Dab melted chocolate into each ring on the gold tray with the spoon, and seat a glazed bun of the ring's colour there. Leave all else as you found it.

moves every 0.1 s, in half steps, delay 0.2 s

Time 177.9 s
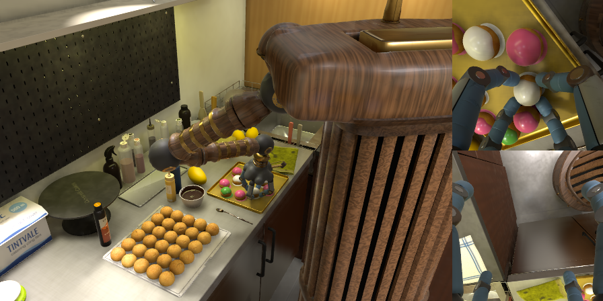C530 R675698600500600500400500491195t500390679i609500679m500609679r391500679e757637536 L530748588493597523587517454041t500530678i530501678m500470678r470501678e449658517

Li497500499
hold
hold
L500498498t500499499i499500499m500502499r502499499
Lt500499500i501500500m500501500r501500500
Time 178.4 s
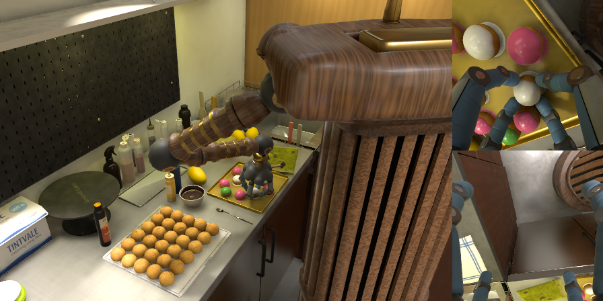C530 R675698600500600500400500491195t500390679i609500679m500609679r391500679e757637536 L529748588493597523587517454041t500530678i530501678m500469678r470501678e448658516

Lt500501500m500499500r499500500
L498498498t500502500i502500500m500498500r498500500
L498496498t500503500i502500500m500497500r497500500
L498494498t500503500i503500500m500497500r497500500
L500488500t500509500i509500500m500491500r491500500
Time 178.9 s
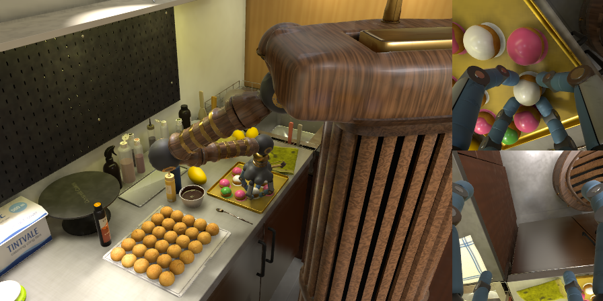C530 R675698600500600500400500491195t500390679i609500679m500609679r391500679e757637536 L529748588493597523587517454045t500532678i532501678m500468678r468501678e448658516

L500476500t500512501i512500501m500488501r488499501
L498452498
L497432495m500494500e484474507
L482416486i503499500e474458499
L464408476e462448478
